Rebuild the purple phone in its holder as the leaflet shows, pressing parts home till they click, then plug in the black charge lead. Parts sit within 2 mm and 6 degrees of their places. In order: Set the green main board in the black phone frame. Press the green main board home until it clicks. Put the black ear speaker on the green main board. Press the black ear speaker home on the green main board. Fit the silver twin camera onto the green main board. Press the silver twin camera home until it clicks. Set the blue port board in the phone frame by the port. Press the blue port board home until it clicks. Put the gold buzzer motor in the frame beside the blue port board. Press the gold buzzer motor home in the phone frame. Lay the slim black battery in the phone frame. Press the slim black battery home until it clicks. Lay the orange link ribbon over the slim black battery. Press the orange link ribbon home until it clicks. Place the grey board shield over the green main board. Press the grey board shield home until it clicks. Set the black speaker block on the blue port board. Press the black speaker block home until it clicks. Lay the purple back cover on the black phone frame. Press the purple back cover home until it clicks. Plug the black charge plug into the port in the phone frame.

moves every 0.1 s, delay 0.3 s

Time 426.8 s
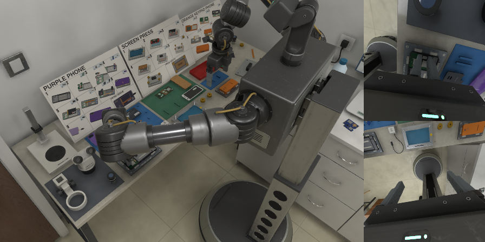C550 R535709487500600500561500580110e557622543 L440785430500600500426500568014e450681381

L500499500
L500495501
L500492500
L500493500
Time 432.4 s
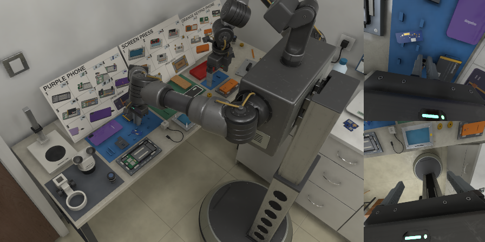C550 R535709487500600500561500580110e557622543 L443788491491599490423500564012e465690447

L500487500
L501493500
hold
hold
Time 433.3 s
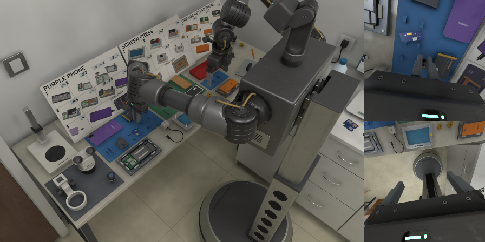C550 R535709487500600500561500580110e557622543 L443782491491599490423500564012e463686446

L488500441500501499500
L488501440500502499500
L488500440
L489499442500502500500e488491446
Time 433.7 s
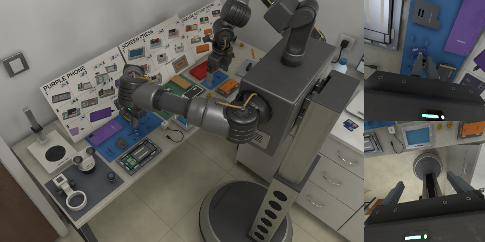C550 R536709487500600500561500580110e557623543 L440779477491599490424499565012e456681432

L489499442e492491446
L490501444500502500500
L491505455
L494509470
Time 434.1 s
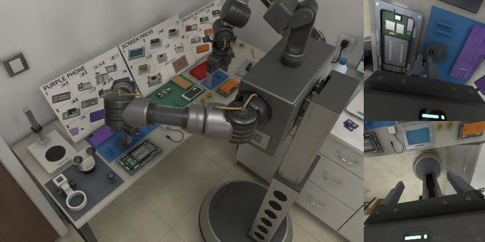C550 R535709487500600500561500580110e557623543 L437779456491599490425500566012e450679409

L497507486
L499503496
hold
hold
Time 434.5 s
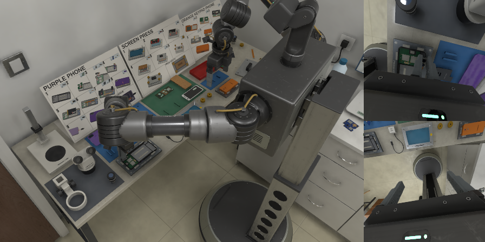C550 R535709487500600500561500580110e557622543 L433781435491599491426500568012e449678392

hold
L500504500
L500507500
L500506500
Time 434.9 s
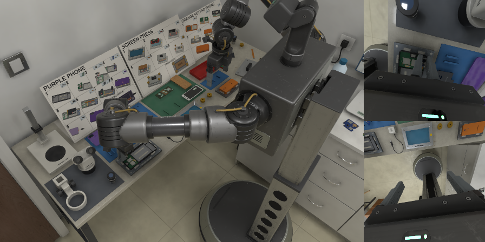C550 R535709487500600500561500580110e557622543 L433782434491599490426500568012e449679391

L501502500500500500510
L501500500500500500506
hold
hold
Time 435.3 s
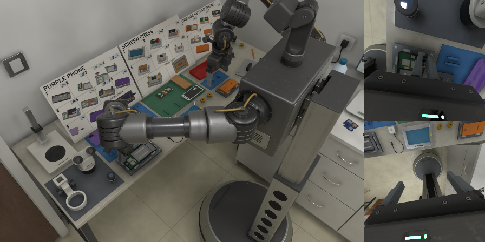C550 R535709487500600500561500580110e557622543 L433784434491599490426500568012e449680392

L500499500
L500497500
L500494500
hold
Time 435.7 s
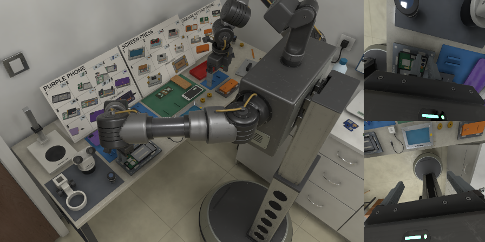C550 R535709487500600500561500580110e557622543 L433784434491599490426500568018e449680392

hold
L500500500
hold
hold
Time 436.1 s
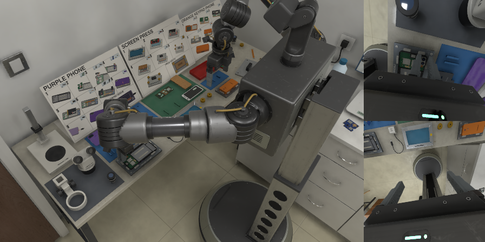C550 R535709487500600500561500580110e557622543 L433782434491599490426500568018e449679391

L505501502504500495483
L508503504508500492500
L507504503508500492500
L504505502505500496500
L502506501502500498500
L501508501
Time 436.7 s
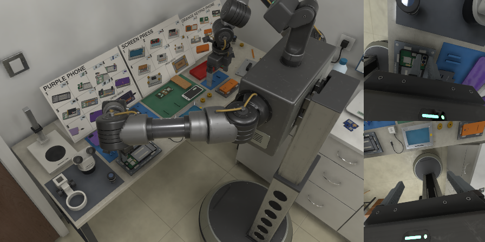C550 R535709487500600500561500580110e557622543 L435783434496600495426500568017e449680389

L501510500
L501512500
hold
L501512500
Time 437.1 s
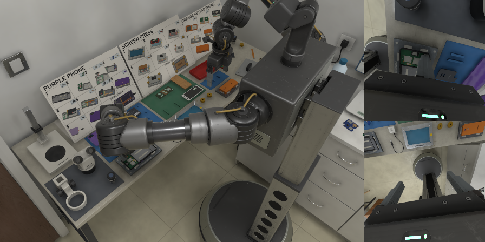C550 R536709487500600500561500580110e557622543 L435784435500600500426500568000e449681386

hold
hold
L502500501
L502490504500500499516
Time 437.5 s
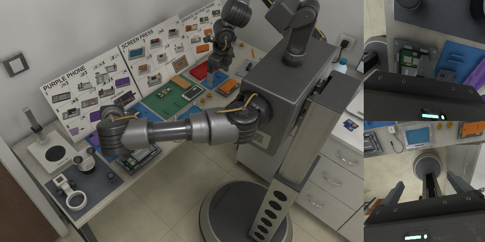C550 R536709487500600500561500580110e557622543 L435785435499600500426499567000e449681386

L504484515500497499500
L506483527500492500500
L509488540500489500500e499494535
L510492548500487500500
L510494552500486500500
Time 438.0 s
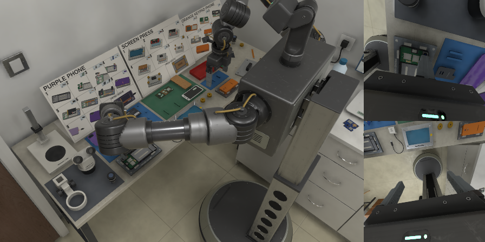C550 R535709487500600500561500580110e557623543 L436782437500600500425500567002e449680387

L510495551500486500500
L510495550500486500500
L510495549500486500500
L509495542500488500500
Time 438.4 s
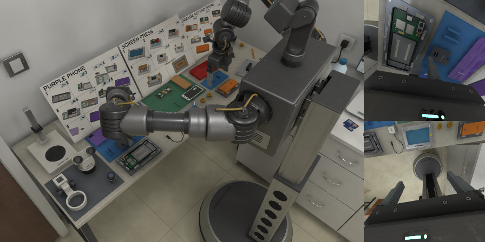C550 R536709487500600500561500580110e557622543 L439778455500600500415500553016e449679403

L507497533500491500500
L504498518
hold
hold
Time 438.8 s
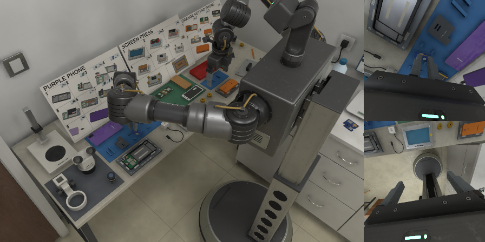C550 R535709487500600500561500580110e557622543 L442776472500600500407500538016e452681420

L500500499
hold
L500505500502500497500
L499515499506501492500
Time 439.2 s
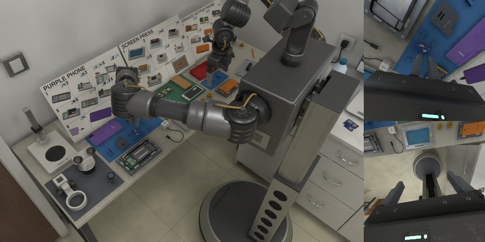C550 R535709487500600500561500580110e557622543 L443775478501600500405501532016e453681424

L498522498510502488500
L498523498510502488500
L499520499508502491500
L501515501
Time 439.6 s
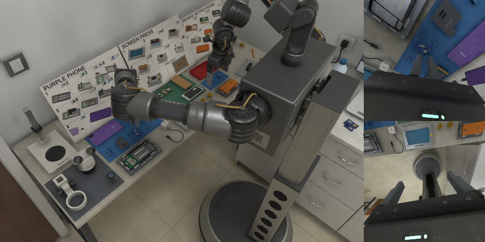C550 R536709487500600500561500580110e557623543 L443778479505600503406504533016e453683422

L502510501
hold
hold
hold
